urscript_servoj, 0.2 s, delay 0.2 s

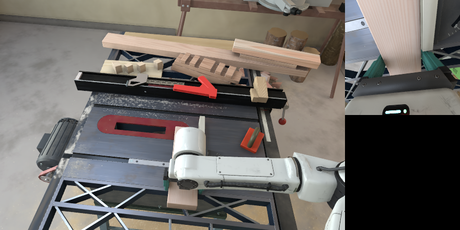R joints 129 84 -105 126 76 -82 -90, 452 -413 27, 0 0 -100, -100 0 0, 94. Torso joints 425. Camera 481 -83 731, 4 -66 -75, -99 -10 4
servoj([2.2454, 1.4656, -1.8299, 2.2077, 1.3318, -1.4294, -1.5782])
rq_move(0)
set_torso([0.425])

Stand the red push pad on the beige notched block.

servoj([2.2488, 1.4923, -1.7880, 2.2248, 1.3765, -1.4495, -1.5732])
